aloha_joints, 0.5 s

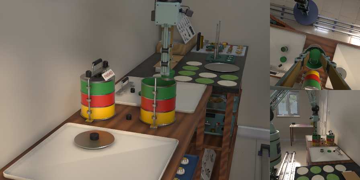R joints -31 36 121 0 23 25, 581 331 219, 0 0 -100, -10 99 0, 52. Torso joints 222. Camera 265 1656 573, 30 -90 -31, -95 -32 2
[-0.542, 0.623, 2.112, -0.002, 0.405, 0.438, 0.30, 0.222]

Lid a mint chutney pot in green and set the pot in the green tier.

[-0.543, 0.673, 2.121, -0.004, 0.348, 0.442, 0.25, 0.222]
